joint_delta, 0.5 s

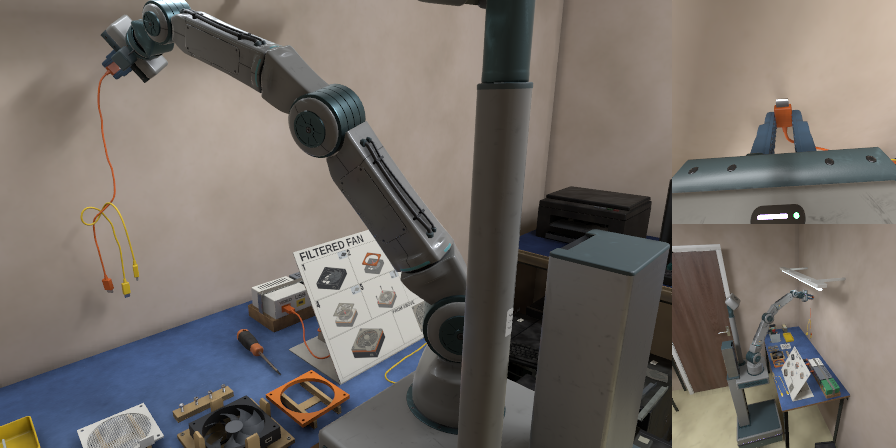R joints -37 29 -24 40 -1 41 70, 734 273 666, 93 19 -30, -14 -58 -80, 19. Torso joints 558. Base. Camera -327 590 612, 73 -62 -28, -66 -75 -3

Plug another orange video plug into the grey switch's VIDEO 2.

R500500500500500499500482 B500500500
